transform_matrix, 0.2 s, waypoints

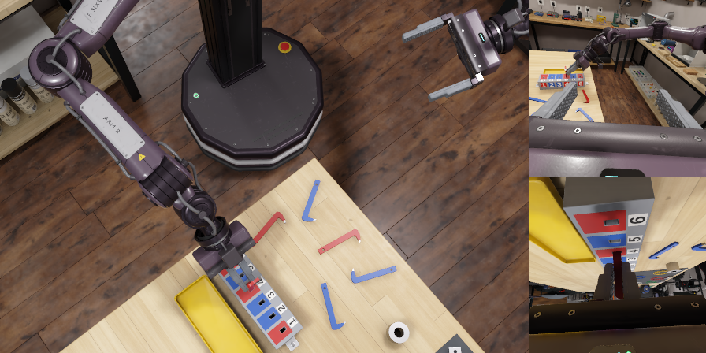R 671 -398 945, 72 8 -69, -12 99 0, 11. L 537 58 1195, -22 -95 -20, -98 20 9, 110. Camera 821 -444 2108, -26 16 -95, 52 85 0
right matrix: -0.685 -0.118 0.719 0.671 -0.082 0.993 0.085 -0.398 -0.724 -0.001 -0.690 0.945; gripper: 0.011
left matrix: 0.044 -0.975 -0.216 0.537 -0.219 0.202 -0.955 0.058 0.975 0.089 -0.205 1.195; gripper: 0.110

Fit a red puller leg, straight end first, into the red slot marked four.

right matrix: -0.685 -0.118 0.719 0.671 -0.082 0.993 0.085 -0.398 -0.724 -0.001 -0.690 0.940; gripper: 0.000
left matrix: 0.043 -0.975 -0.216 0.537 -0.218 0.202 -0.955 0.058 0.975 0.088 -0.204 1.195
